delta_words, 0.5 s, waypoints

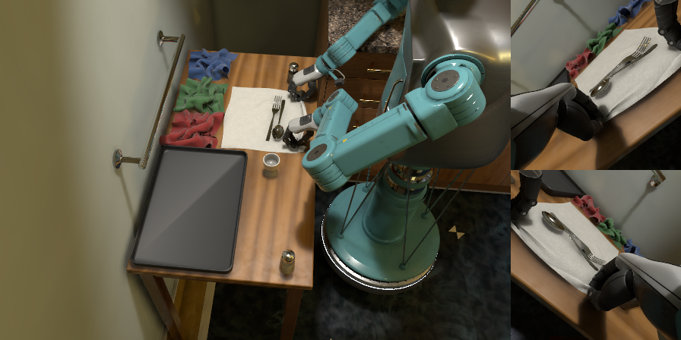R 158 1095 1109, 0 100 0, -100 0 10, 0, tips 16 43 120, 20 57 123, 5 60 123. L 135 1095 911, -1 100 0, 100 0 -9, 0, tips 17 -44 119, 20 -54 122, 4 -59 123. Base. Camera 1107, 0 81 59, 100 0 0

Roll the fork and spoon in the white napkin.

R left 9 down 3 away 1 tipaway 0t501509497i500491498m500494500 L left 8 down 3 away 1 tipaway 0t501491498i500508499m500506500 B500501500
